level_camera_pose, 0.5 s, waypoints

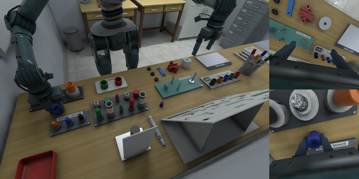R -333 510 307, -1 100 0, 93 0 37, 38. L 375 353 601, 0 100 0, 84 0 54, 110. Base. Camera 531, 3 75 66, 100 -4 0
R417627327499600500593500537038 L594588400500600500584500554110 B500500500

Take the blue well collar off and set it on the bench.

R417628327499600500593500537049
